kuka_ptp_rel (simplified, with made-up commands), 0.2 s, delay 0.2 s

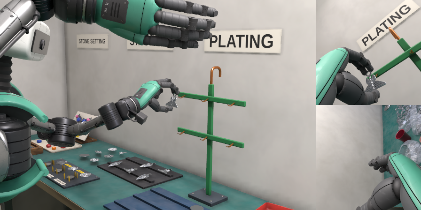R joints 100 125 -24 134 -91 70 -37, 339 -413 551, 97 24 -1, 23 -93 -27, 96, tips 15 -12 123, 21 106 124, 4 106 125, -13 107 122, -28 104 102. L joints 72 32 -64 123 -35 -89 68, 592 86 316, 91 23 -36, -35 -6 -93, 39, tips 15 -20 124, 24 -74 125, 6 -74 125, -10 -43 56, -22 -42 51. Torso joints 175. Base. Camera 28 -947 497, 44 88 -17, 90 -45 0

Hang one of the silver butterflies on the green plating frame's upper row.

R: PTP_REL {A1 0.09, A2 0.05, A3 -0.10, A4 0.03, A5 0.01, A6 -0.03, A7 -0.03}
L: PTP_REL {A1 0.08, A2 0.23, A3 -0.48, A4 -1.12, A5 -0.45, A6 0.91, A7 1.09}
L: GRIP(24.0)
